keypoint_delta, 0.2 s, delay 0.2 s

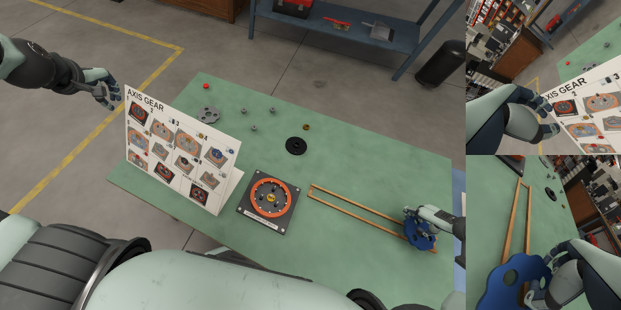R 557 668 139, 1 100 0, -46 0 89, 18, tips 14 17 92, 16 58 92, 5 37 53, -8 35 48. L -298 378 370, 0 100 0, -4 0 -100, 18, tips 12 -23 105, 20 -54 105, 5 -54 105, -8 -34 55. Base. Head 12 60. Camera 716, 0 87 50, 100 0 0

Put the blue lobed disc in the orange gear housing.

R447471518496498504511500479t502516492i502487494m500500500r500501499 L499500500500501495500501504t500500500i500500500m500500500r500500500 B500500500 E500500
